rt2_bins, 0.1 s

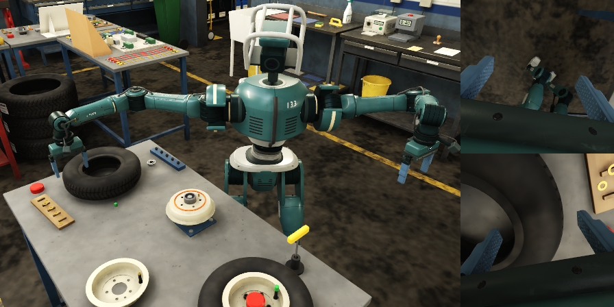R 133 -778 107, -1 0 -100, 62 -79 0, 101. L 373 428 245, 0 0 -100, 52 -85 0, 110. Base. Camera 1339 -192 922, -85 2 -53, 2 100 1

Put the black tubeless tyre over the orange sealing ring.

0 128 128 119 128 128 128 21 128 128 128 128 128 128 0 128 128 128
